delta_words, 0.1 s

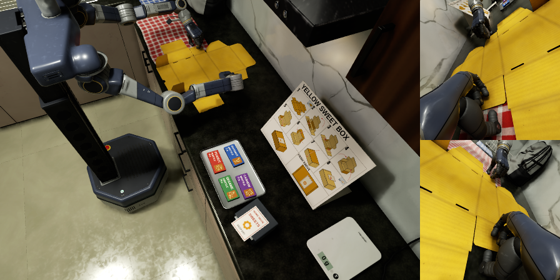R 68 1068 1016, -4 98 18, -21 -19 96, 16, tips 17 25 106, 17 70 107, 6 43 74, -9 40 66, -21 39 60. L -84 1066 1326, 12 98 -14, -63 19 75, 17, tips 17 -25 106, 17 -70 108, 6 -43 75, -10 -41 66, -21 -39 60. Base. Camera 1067, 0 84 54, 100 0 0

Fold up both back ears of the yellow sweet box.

R left 2 down 3 away 4 tipaway 0 open 2t501498501i500499500m500500500r500500500l500500500 L right 1 down 5 near 4 tipaway 0 open 1t499501501i500501500m500500500r500501500l501500500 B500500500
